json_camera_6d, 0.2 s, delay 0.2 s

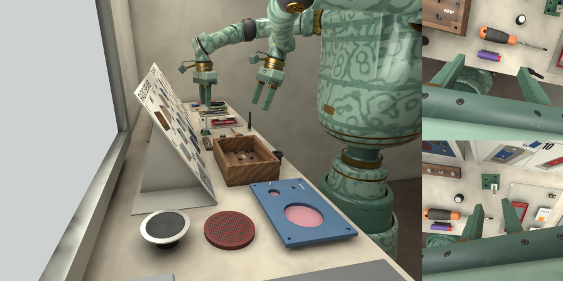R -22 -152 970, 3 93 37, -51 -30 80, 30. L 170 -129 854, -28 91 30, -19 -36 91, 86. Base. Camera 1145, -3 -93 -37
{"right": {"position": [-0.022, -0.152, 0.970], "rotation": [-0.858, 0.216, -0.465, -0.512, -0.301, 0.805], "gripper": 0.030}, "left": {"position": [0.170, -0.129, 0.854], "rotation": [-0.940, -0.204, -0.273, -0.187, -0.362, 0.913], "gripper": 0.086}, "base": [0.000, 0.000, 0.000]}

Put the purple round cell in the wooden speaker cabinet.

{"right": {"position": [-0.022, -0.152, 0.970], "rotation": [-0.859, 0.215, -0.465, -0.511, -0.301, 0.805], "gripper": 0.030}, "left": {"position": [0.175, -0.065, 0.879], "rotation": [-0.940, -0.204, -0.273, -0.187, -0.362, 0.913], "gripper": 0.086}, "base": [0.000, 0.000, 0.000]}
